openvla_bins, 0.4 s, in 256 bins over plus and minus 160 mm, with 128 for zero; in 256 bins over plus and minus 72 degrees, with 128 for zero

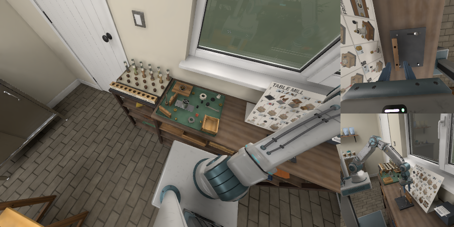R 717 131 672, -1 49 87, -41 79 -46, 34. Base. Camera 754, 0 -50 -87

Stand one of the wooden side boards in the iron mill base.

64 88 94 129 129 132 79 128 128 128
